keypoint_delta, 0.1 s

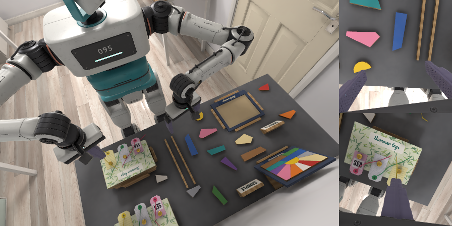R -306 605 160, 0 100 1, -79 0 -61, 0. L 1 689 324, 0 100 0, -81 0 -59, 128. Base. Camera 1598, -8 88 47, 100 9 0

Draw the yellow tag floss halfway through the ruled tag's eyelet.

R502513497504500503497500498 L500500500 B500500500
